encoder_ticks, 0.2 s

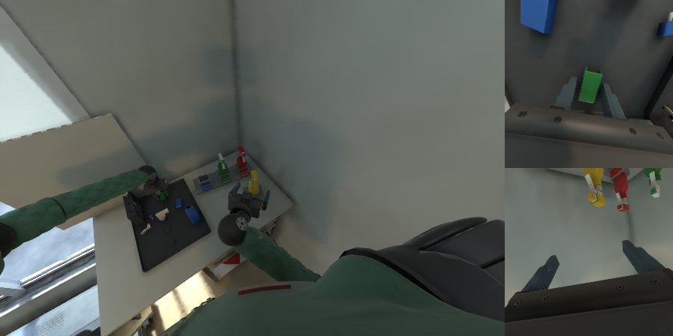R joints -7 13 -43 140 -63 -96 54, 492 -130 348, 77 -52 -36, 56 83 0, 110. L joints 59 42 -92 76 72 -63 48, 811 338 27, 0 0 -100, -17 98 0, 41. Torso joints 944. Base. Camera 137 -19 901, 63 -19 -75, -29 -96 0
1973,2196,1554,3639,1332,957,2665,110,2724,2529,1004,2908,2867,1329,2595,41,944,0,0,2048

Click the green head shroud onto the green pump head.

1973,2196,1553,3639,1332,957,2665,110,2721,2527,1005,2903,2865,1333,2594,41,944,0,0,2048
